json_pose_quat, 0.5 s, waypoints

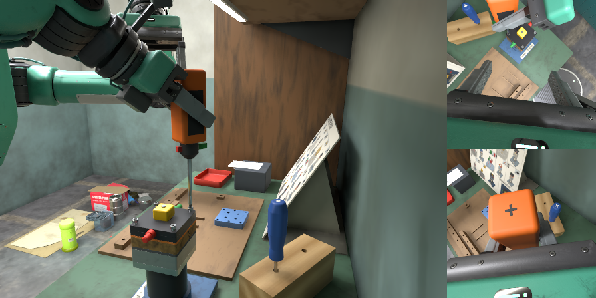R 658 -103 325, 60 52 -61, 66 -75 1, 42. L 567 -26 376, 15 -42 -89, -94 -34 0, 90. Base. Camera 736 -549 387, -8 97 -24, 100 8 1
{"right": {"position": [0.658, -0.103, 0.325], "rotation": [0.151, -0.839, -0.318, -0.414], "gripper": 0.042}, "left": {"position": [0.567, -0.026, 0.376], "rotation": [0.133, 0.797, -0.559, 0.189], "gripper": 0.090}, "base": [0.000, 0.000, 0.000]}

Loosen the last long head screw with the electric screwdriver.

{"right": {"position": [0.658, -0.103, 0.318], "rotation": [0.153, -0.843, -0.314, -0.409], "gripper": 0.032}, "left": {"position": [0.567, -0.027, 0.376]}, "base": [0.000, 0.000, 0.001]}
